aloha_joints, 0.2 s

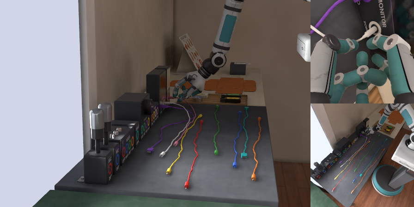R joints 24 59 104 -36 -28 86, 667 -196 66, 68 0 -73, 22 -95 21, 23, tips 0 -24 146, 25 -9 147, 15 21 146, 5 -7 131, 20 7 93. Torso joints 813. Base. Camera 359 1984 519, 19 -96 -21, -98 -19 0
[0.423, 1.032, 1.819, -0.621, -0.496, 1.505, 0.14, 0.000, -0.024, 0.146, 0.025, -0.009, 0.147, 0.015, 0.021, 0.146, 0.005, -0.007, 0.131, 0.020, 0.007, 0.093, 0.813, 0.000, 0.000, 0.000]

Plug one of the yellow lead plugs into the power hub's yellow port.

[0.380, 1.015, 1.867, -0.414, -0.504, 1.411, 0.14, 0.000, -0.024, 0.146, 0.025, -0.008, 0.147, 0.015, 0.022, 0.147, 0.005, -0.007, 0.131, 0.020, 0.006, 0.094, 0.813, 0.000, 0.000, 0.000]
